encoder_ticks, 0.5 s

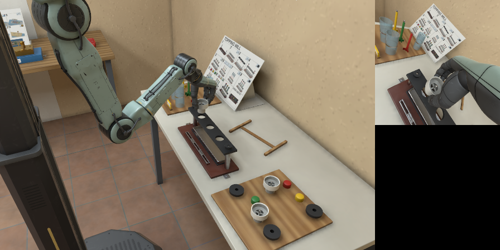R joints -17 8 112 4 -83 -7, 573 185 188, 0 -1 -100, 91 41 -1, 51, tips 20 21 149, 31 92 150, 8 91 150, -14 52 67. Torso joints 728. Base. Camera 54 -868 898, 32 75 -58, 92 -40 -2
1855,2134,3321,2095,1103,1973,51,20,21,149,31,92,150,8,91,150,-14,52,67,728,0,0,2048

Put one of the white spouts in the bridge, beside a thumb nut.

1855,2121,3294,2100,1146,1969,36,22,43,145,30,80,148,8,80,147,-14,52,67,728,0,0,2048
